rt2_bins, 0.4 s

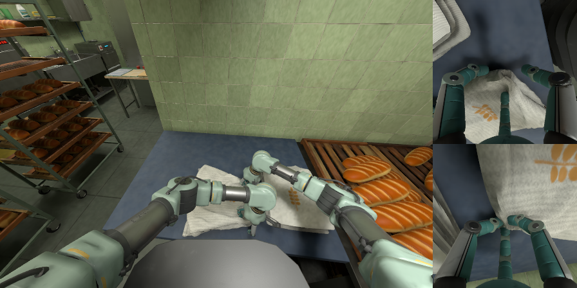R 565 -171 31, 16 13 -98, 57 80 20, 4, tips 0 -10 146, 11 6 147, -6 4 148. L 361 -151 35, 1 7 -100, -99 10 0, 65, tips 0 41 146, 35 -20 146, -35 -20 146. Base. Head 0 42. Camera 110 -2 743, 74 0 -67, 0 -100 0

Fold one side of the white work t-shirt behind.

0 128 128 128 128 128 128 181 128 128 128 128 128 128 128 128 128 128 127 131 128 128 128 129 128 126 129 127 130 128 129 129 129 128 128 128 128 128
